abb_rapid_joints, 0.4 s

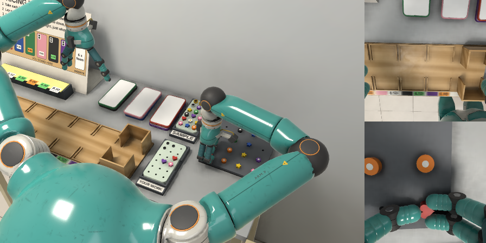R joints 127 68 -78 116 -78 88 75, 470 -133 11, 0 -1 -100, -100 -1 0, 4, tips 0 -13 129, 12 9 131, -12 7 131. L joints 159 88 -81 104 -55 115 -33, 426 266 245, 0 0 -100, 0 -100 0, 126, tips 0 75 145, 12 -74 147, -12 -74 147. Torso joints 259. Base. Camera -287 -416 928, 65 33 -69, 45 -89 0
T_ROB_R: MoveAbsJ [127.2,68.1,-78.4,116.1,-78.3,88.4,75.5], vmax, fine, tool0;
T_ROB_R: g_MoveTo 3.8;
T_ROB_R: Set_thumb [0.0,-13.0,129.4];
T_ROB_R: Set_index [11.5,9.0,130.6];
T_ROB_R: Set_middle [-11.5,6.8,130.6];
T_ROB_L: MoveAbsJ [158.5,87.7,-81.0,103.8,-55.4,114.7,-32.7], vmax, fine, tool0;
T_ROB_L: g_MoveTo 126.1;
T_ROB_L: Set_thumb [0.0,75.1,145.4];
T_ROB_L: Set_index [11.5,-74.1,146.5];
T_ROB_L: Set_middle [-11.5,-74.1,146.5];
Set_torso [259.5];
Set_base [0.0,0.0,0.0];

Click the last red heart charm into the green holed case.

T_ROB_R: MoveAbsJ [129.3,68.0,-76.9,115.2,-75.8,90.7,75.6], vmax, fine, tool0;
T_ROB_R: g_MoveTo 0.0;
T_ROB_R: Set_thumb [0.0,-8.8,127.5];
T_ROB_R: Set_index [11.5,6.7,129.4];
T_ROB_R: Set_middle [-11.5,7.8,129.6];
Set_base [-0.2,0.0,0.0];
